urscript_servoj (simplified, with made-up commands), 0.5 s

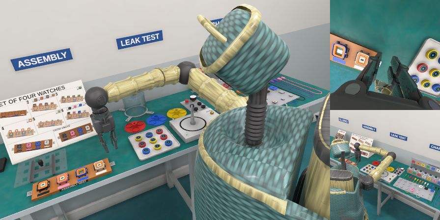R joints 99 31 94 110 100 96 -76, 649 6 858, 1 -1 -100, -41 -91 0, 26. Torso joints 414. Base. Camera -79 486 1459, 55 -68 -49, -81 -58 -11
servoj([1.7295, 0.5379, 1.6397, 1.9214, 1.7441, 1.6681, -1.3272])
rq_move(196)
set_torso([0.414])
set_base([0.000, 0.000, 0.0000])

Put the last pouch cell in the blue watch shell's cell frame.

servoj([1.7229, 0.7693, 1.6571, 2.0083, 1.7444, 1.7027, -1.6592])
set_torso([0.413])
